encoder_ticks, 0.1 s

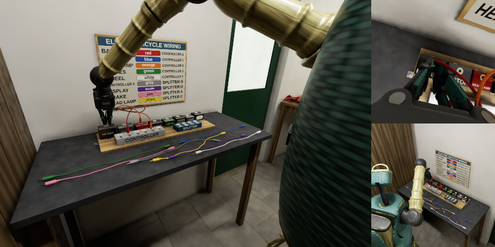R joints 121 -11 14 73 -37 -34 66, 963 -13 112, 36 -15 -92, -38 -93 0, 11. Torso joints 657. Base. Camera 194 378 408, 54 -75 -37, -80 -59 3
3429,1925,2202,2882,1628,1660,2799,11,657,0,0,2048

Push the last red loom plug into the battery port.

3430,1914,2195,2886,1623,1669,2807,6,657,0,0,2048
